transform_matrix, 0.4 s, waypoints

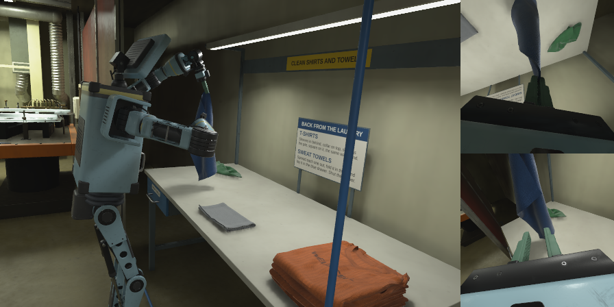R 404 -62 1158, 50 82 -27, 85 -52 0, 28. L 540 172 1387, 40 1 -92, 52 82 24, 3. Base. Camera -291 -1533 1404, 50 84 -20, 86 -50 6
right matrix: 0.146 0.852 0.502 0.404 0.231 -0.523 0.821 -0.062 0.962 -0.003 -0.273 1.158; gripper: 0.028
left matrix: -0.750 0.524 0.403 0.540 0.578 0.816 0.014 0.172 -0.321 0.243 -0.915 1.387; gripper: 0.003
base: 0.000 0.000 0.000

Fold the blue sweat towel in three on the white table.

right matrix: 0.150 0.859 0.489 0.407 0.243 -0.512 0.824 -0.054 0.958 -0.005 -0.285 1.163
left matrix: -0.645 0.656 0.392 0.541 0.724 0.689 0.039 0.170 -0.244 0.309 -0.919 1.388; gripper: 0.000
